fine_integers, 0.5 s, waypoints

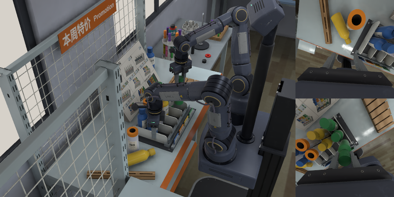R 367 -109 227, 0 0 -100, -50 -87 0, 33. L 346 251 194, 0 0 -100, 31 -95 0, 58. Base. Camera -113 1234 1278, 35 -69 -64, -90 -43 -2
36651,-10876,22660,-30327,8141,-32,3310,34628,25134,19429,31008,4924,-68,5800,0,0,0

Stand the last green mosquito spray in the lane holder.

36771,-10770,16219,-30372,8294,45,18,39244,25527,21629,31269,-2927,-102,7800,2,6,-1
